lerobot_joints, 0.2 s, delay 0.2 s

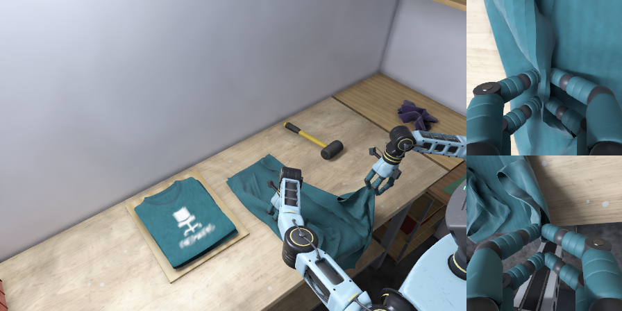R joints 94 67 -84 117 -75 87 -29, 420 -210 1045, 0 25 -97, -18 -95 -25, 0, tips 18 -9 129, 19 5 128, -19 5 128, -19 -5 128. L joints 85 3 -98 45 -96 84 -47, 601 78 908, 5 14 -99, 1 -99 -14, 1, tips 19 10 129, 19 -8 128, -19 -9 129, -19 8 128. Torso joints 714. Base. Camera 1 625 2049, 61 -37 -71, -56 -83 -5
{"right_j1.pos": 94.0, "right_j2.pos": 67.0, "right_j3.pos": -83.9, "right_j4.pos": 116.8, "right_j5.pos": -74.9, "right_j6.pos": 86.7, "right_j7.pos": -29.3, "right_grip.pos": 0, "right_thumb_x.pos": 18.3, "right_thumb_y.pos": -9.2, "right_thumb_z.pos": 129.1, "right_index_x.pos": 18.6, "right_index_y.pos": 4.7, "right_index_z.pos": 127.7, "right_middle_x.pos": -18.6, "right_middle_y.pos": 5.3, "right_middle_z.pos": 128.2, "right_ring_x.pos": -18.6, "right_ring_y.pos": -4.6, "right_ring_z.pos": 127.9, "left_j1.pos": 85.1, "left_j2.pos": 3.4, "left_j3.pos": -97.7, "left_j4.pos": 44.6, "left_j5.pos": -95.8, "left_j6.pos": 84.2, "left_j7.pos": -47.4, "left_grip.pos": 1, "left_thumb_x.pos": 18.6, "left_thumb_y.pos": 9.7, "left_thumb_z.pos": 128.7, "left_index_x.pos": 18.6, "left_index_y.pos": -7.9, "left_index_z.pos": 128.2, "left_middle_x.pos": -18.6, "left_middle_y.pos": -8.8, "left_middle_z.pos": 128.6, "left_ring_x.pos": -18.6, "left_ring_y.pos": 8.2, "left_ring_z.pos": 128.4, "t1.pos": 714.4, "forward.pos": 0.0, "left.pos": 0.0, "turn_left.pos": 0.0}

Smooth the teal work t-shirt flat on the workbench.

{"right_j1.pos": 94.0, "right_j2.pos": 67.1, "right_j3.pos": -83.9, "right_j4.pos": 116.8, "right_j5.pos": -74.9, "right_j6.pos": 86.7, "right_j7.pos": -29.3, "right_grip.pos": 0, "right_thumb_x.pos": 18.7, "right_thumb_y.pos": 9.5, "right_thumb_z.pos": 118.3, "right_index_x.pos": 18.6, "right_index_y.pos": -20.4, "right_index_z.pos": 111.4, "right_middle_x.pos": -18.6, "right_middle_y.pos": -20.8, "right_middle_z.pos": 110.4, "right_ring_x.pos": -18.6, "right_ring_y.pos": 21.2, "right_ring_z.pos": 110.4, "left_j1.pos": 85.2, "left_j2.pos": 2.7, "left_j3.pos": -97.7, "left_j4.pos": 44.0, "left_j5.pos": -95.7, "left_j6.pos": 84.4, "left_j7.pos": -47.3, "left_grip.pos": 25, "left_thumb_x.pos": 18.7, "left_thumb_y.pos": 22.8, "left_thumb_z.pos": 130.6, "left_index_x.pos": 18.6, "left_index_y.pos": -23.1, "left_index_z.pos": 130.9, "left_middle_x.pos": -18.6, "left_middle_y.pos": -24.0, "left_middle_z.pos": 131.3, "left_ring_x.pos": -18.6, "left_ring_y.pos": 23.4, "left_ring_z.pos": 131.1, "t1.pos": 714.4, "forward.pos": 0.0, "left.pos": 0.3, "turn_left.pos": 0.0}
